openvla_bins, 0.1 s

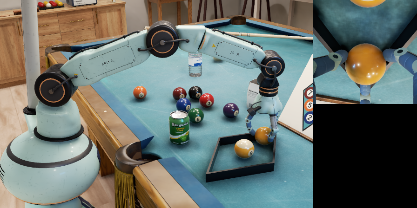R 376 101 1192, 7 90 42, -19 -41 89, 57, tips 0 -36 146, 33 19 146, -30 18 146. Base. Camera 664, -6 -90 -42

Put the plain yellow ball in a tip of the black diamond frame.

128 128 128 128 128 128 76 128 120 132 137 134 133 119 133 133 128 128 128
